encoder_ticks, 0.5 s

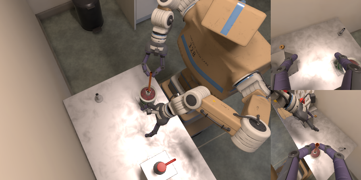R joints 145 21 -95 115 -53 17 -119, 374 -9 1137, 42 49 -77, 77 -64 2, 5, tips 0 -8 146, 0 13 146. L joints 132 26 -109 113 -62 0 -111, 482 139 1021, 54 -19 -82, -34 -94 0, 106, tips 0 62 146, 0 -61 147. Torso joints 421. Base. Camera 637 338 2038, -17 -32 -93, -88 47 0
3702,2288,966,3352,1440,2242,693,5,0,-8,146,0,13,146,3550,2346,807,3331,1347,2044,784,106,0,62,146,0,-61,147,421,0,0,2048

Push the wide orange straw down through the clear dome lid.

3626,2274,912,3463,1480,2078,735,0,0,0,142,0,0,140,3552,2346,807,3330,1346,2045,784,106,0,62,146,0,-61,147,420,0,0,2048
